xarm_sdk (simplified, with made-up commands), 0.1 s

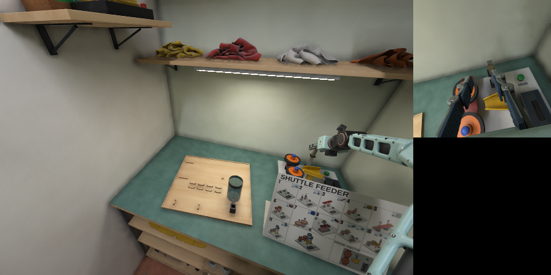R 815 -183 244, 73 1 -69, 1 -100 1, 42. Base. Camera 3 165 756, 78 28 -56, 33 -94 0
arm.set_servo_cartesian([815.5, -182.9, 244.0, 179.4, -46.7, 1.3])
arm.set_gripper_position(261)
base.move(0.0, 0.0, 0.0)

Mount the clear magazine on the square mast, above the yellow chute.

arm.set_servo_cartesian([769.7, -151.5, 251.6, 179.8, -38.4, 2.8])
arm.set_gripper_position(280)
base.move(0.0, 0.2, 0.0)
